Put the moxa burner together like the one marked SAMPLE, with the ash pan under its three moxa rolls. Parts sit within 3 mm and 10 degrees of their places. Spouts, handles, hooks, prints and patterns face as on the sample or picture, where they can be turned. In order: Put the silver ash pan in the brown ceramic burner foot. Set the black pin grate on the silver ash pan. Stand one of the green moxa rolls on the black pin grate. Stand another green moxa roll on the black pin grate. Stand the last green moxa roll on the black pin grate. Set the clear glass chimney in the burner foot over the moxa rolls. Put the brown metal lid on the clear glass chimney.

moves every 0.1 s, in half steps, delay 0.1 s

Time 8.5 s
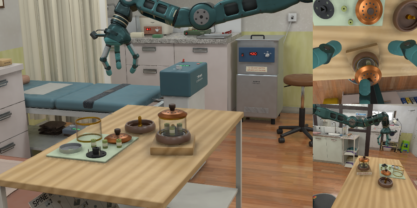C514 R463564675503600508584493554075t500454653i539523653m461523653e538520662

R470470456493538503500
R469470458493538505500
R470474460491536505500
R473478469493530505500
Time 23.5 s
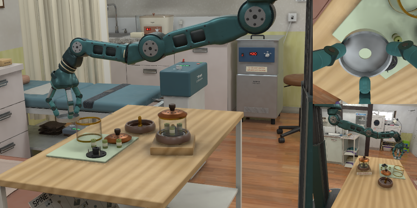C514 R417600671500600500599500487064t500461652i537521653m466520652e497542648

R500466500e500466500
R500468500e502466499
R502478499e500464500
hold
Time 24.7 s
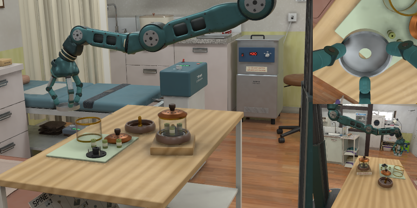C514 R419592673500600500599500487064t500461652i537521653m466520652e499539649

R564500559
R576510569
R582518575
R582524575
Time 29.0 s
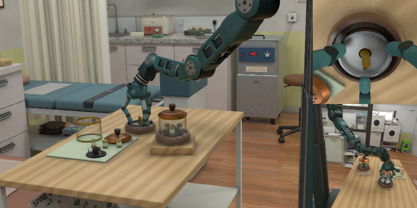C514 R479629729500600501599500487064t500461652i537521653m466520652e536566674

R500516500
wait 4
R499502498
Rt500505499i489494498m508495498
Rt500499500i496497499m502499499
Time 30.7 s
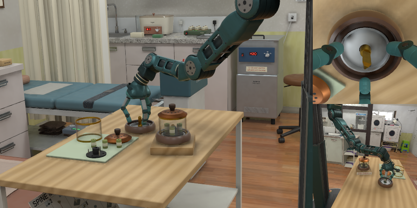C514 R479622728500600501599500489056t500464652i532519653m469518653e536567673

R474436450500478500500t500512500i489494500m510495500
R462454427499472498500t500502500i496498499m504498499
R454470411499468498500t500506498i492495497m509495497
R450486404497464499500t500501500i499500500m501500500
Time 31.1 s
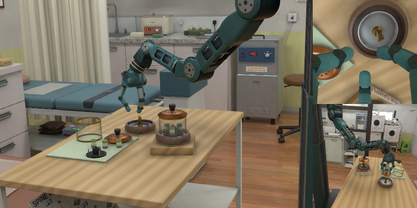C514 R472612715500600501600499507036t500473652i523513652m478513652e532569668

R452496403498464501500t500504499i496498499m504498499
R452502408498464501500t500499501i501501501m499501501
R454508411500462500500t500501500i499499500m501499500
R456512410500462500500t500504499i495497498m505497498
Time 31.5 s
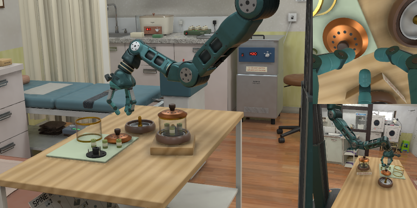C514 R462612696500600501594500533032t500475652i521512652m480511652e528571661

R455514409498462501500t500501500i499500500m501500500
R454514407498464501500t500503499i496498499m503498499
R451516406498464501500t500498501i503501502m496502502
R451522406500466500500
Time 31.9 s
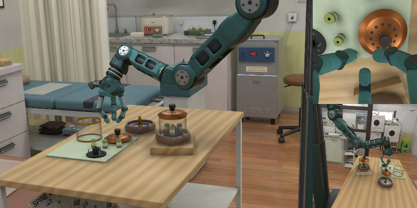C514 R454615679500600500584500554026t500478651i518511651m483510651e522571653

R452524408500468500500
R458524416498474501500
R464522431498482501500
R477520451500490500500
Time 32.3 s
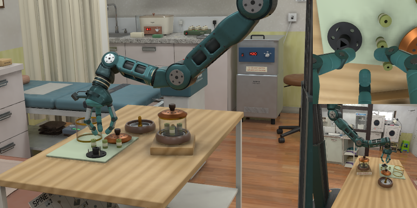C514 R444620661500600500571500570032t500476652i521512653m479512653e516568647

R485514472500496500500
R494508488
hold
hold
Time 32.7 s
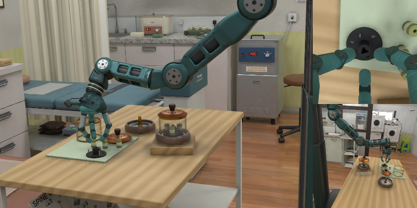C514 R442622655500600500569500573032t500476652i521512653m479512653e515567645

hold
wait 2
R500508500
R500516500
R500530500
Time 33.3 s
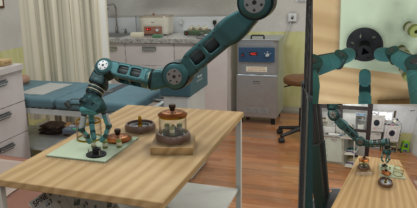C514 R442624656500600500569500573032t500476652i521512653m479512653e515568645

R500540500
R500538500
R500526500t500502500i497498500m503498500
R500514500t500505500i495497500m505497500
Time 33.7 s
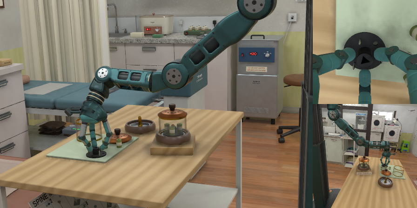C514 R442631656500600500569500573031t500476652i521512653m480512653e515567645

R500508500
Rt500505500i495497500m505497500
Rt500502500i498499500m501499500
Rt500504498i493496496m507496496
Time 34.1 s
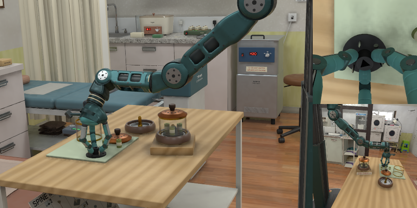C514 R442632656500600500569500572022t500480653i517510653m483510653e515567645

Rt500510495i487492492m514492492
Rt500514493i482490489m519489489
Rm517490490
hold
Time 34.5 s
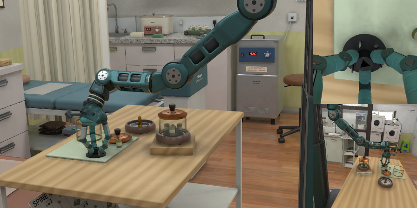C514 R442632656500600500569500572019t500482652i515509652m485509652e515567645

Rt500512494
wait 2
R500488500
R500472500
R504450507500502500500
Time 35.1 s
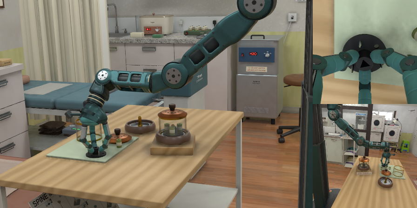C514 R441630656500600500569500572019t500482652i515509652m485509652e515567645

R510434520500504500500
R525434548500510500500
R539444575500514500500
R548458592499518498500
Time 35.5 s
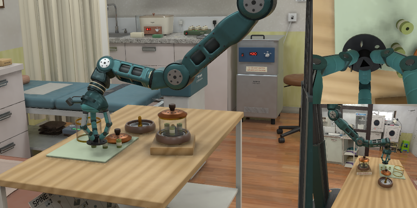C514 R446617664500600500573500568019t500482651i515509652m485509652e518569649

R549470599499520498500
R551480602500522500500
R552486604500522500500
R552490604500524500500
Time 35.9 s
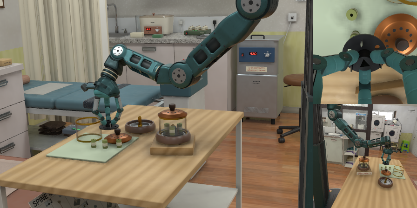C514 R456613685500600499583501556019t500482651i515509652m485509652e524569658

R552492604501524497500
R553496601501522497500
R551498602500522500500
R552502604500520500500
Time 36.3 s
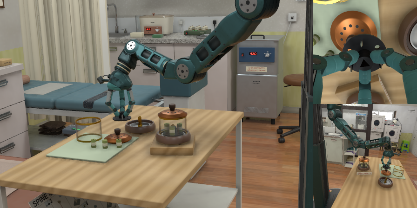C514 R467612706500600499591500542019t500482651i515509652m485509652e529566668

R551506602500518500500
R548510592502516499500
R541514578502512499500
R527514556
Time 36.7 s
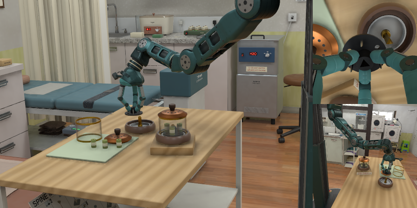C514 R477614725501600499595500532019t500482651i515509652m485509652e533559679

R516510535500502500500
R507506514
hold
hold
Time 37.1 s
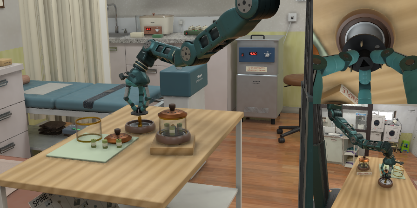C514 R479616730501600498595500531019t500482651i515509652m485509652e533555682

R499498498
hold
R500496500
Re501520497
R500498500e501532497
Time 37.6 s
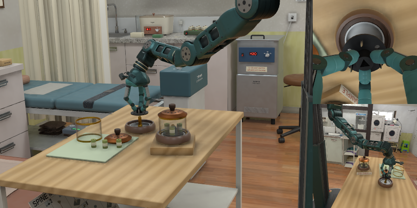C514 R479615730501600499595500531019t500482651i515509652m485509652e533556682

Re502532499
Re500522500
R500500500
hold
